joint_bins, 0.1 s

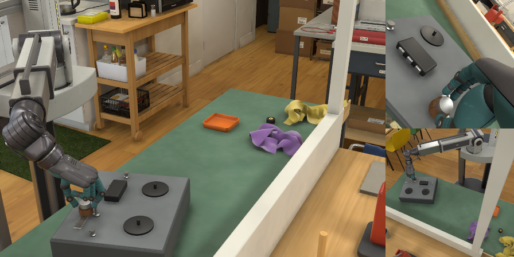R joints 56 89 173 36 -84 -83, 503 -485 123, -1 0 -100, 91 41 -1, 31, tips 15 24 122, 24 70 123, 6 71 122, -9 31 78, -18 32 68. Torso joints 713. Base. Camera 1106 -1296 777, -33 84 -43, 93 36 -1

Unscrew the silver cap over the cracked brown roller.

124 128 110 113 154 173 85 128 128 128 128 128 128 128 128 128 128 128 128 128 129 129 128 128 128 128
